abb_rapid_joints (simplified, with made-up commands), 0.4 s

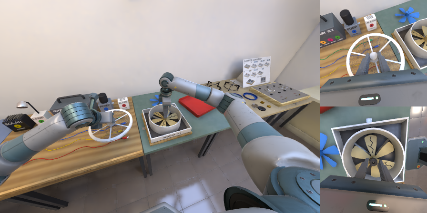R joints 69 38 -66 98 -105 102 160, 631 -229 80, 0 0 -100, -96 27 0, 39. L joints 63 35 -62 130 -138 99 64, 612 113 156, 60 -14 -78, -23 -97 0, 31. Torso joints 695. Camera 137 -27 609, 72 -24 -65, -32 -95 0
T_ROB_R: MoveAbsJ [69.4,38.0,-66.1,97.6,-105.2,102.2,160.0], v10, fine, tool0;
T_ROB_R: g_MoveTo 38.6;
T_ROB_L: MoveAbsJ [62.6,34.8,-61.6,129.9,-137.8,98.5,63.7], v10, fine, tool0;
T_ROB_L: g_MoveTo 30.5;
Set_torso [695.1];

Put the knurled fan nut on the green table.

T_ROB_R: MoveAbsJ [69.4,37.9,-66.1,97.3,-105.1,102.2,160.1], v10, fine, tool0;
T_ROB_R: g_MoveTo 0.0;
T_ROB_L: g_MoveTo 20.6;
